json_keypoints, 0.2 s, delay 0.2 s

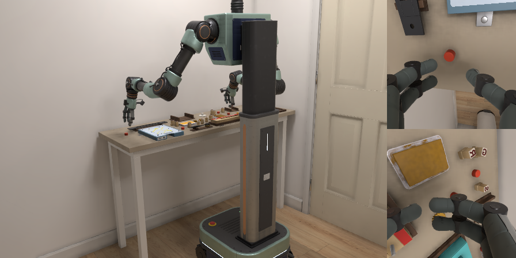R 441 -271 108, 57 -16 -81, 78 -22 59, 12, tips 0 -43 132, 12 -14 124, -12 -14 124. L 493 451 86, 23 12 -97, -97 12 -22, 35, tips 0 27 146, 12 -25 146, -12 -25 146. Base. Camera -1306 1273 539, 79 -56 -26, -59 -81 -3
{"right": {"points": [373.4, -251.5, 205.3, 429.0, -267.2, 98.9, 453.5, -274.2, 117.5], "thumb": [0.0, -42.7, 132.0], "index": [11.5, -14.1, 124.4], "middle": [-11.5, -13.9, 124.2]}, "left": {"points": [465.3, 437.0, 201.8, 466.2, 454.6, 80.0, 519.5, 447.9, 91.8], "thumb": [0.0, 26.8, 145.9], "index": [11.5, -25.2, 146.2], "middle": [-11.5, -25.3, 146.3]}, "base": [0.0, 0.0, 0.000]}

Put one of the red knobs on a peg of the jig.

{"right": {"points": [373.5, -251.5, 205.2, 429.2, -267.2, 98.9, 453.7, -274.2, 117.4], "thumb": [0.0, -42.7, 131.9], "index": [11.5, -14.3, 124.2], "middle": [-11.5, -14.6, 124.0]}, "left": {"points": [507.6, 457.9, 174.4, 484.1, 462.6, 53.7, 538.9, 456.7, 55.4], "thumb": [0.0, 27.0, 145.4], "index": [11.5, -25.6, 146.2], "middle": [-11.5, -25.6, 146.3]}}
